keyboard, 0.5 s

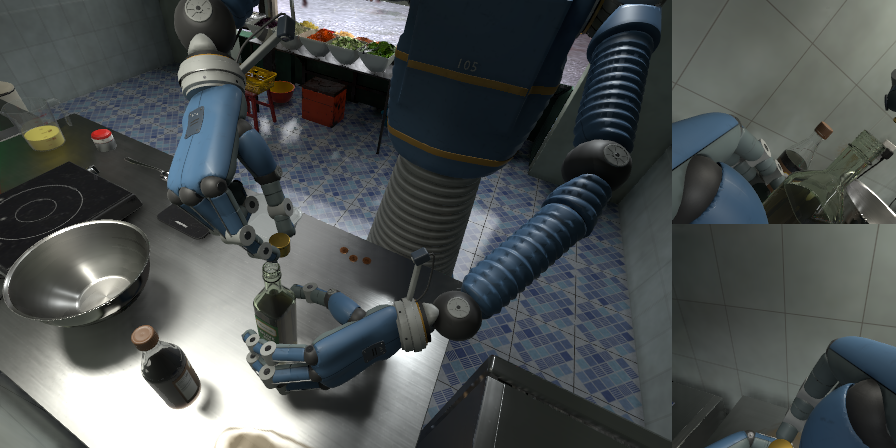R -66 370 338, 50 84 -19, -36 0 -93, 11, tips 27 49 197, 29 101 200, 11 72 102, -19 69 90. L -67 564 317, -79 34 51, 54 0 84, 99, tips 26 -12 198, 37 -137 200, 7 -137 199, -22 -138 194. Camera 708, 5 71 71, 100 -7 0

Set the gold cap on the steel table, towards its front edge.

R> d22 r2 w42 e14 x11 L> d30 r13 s17
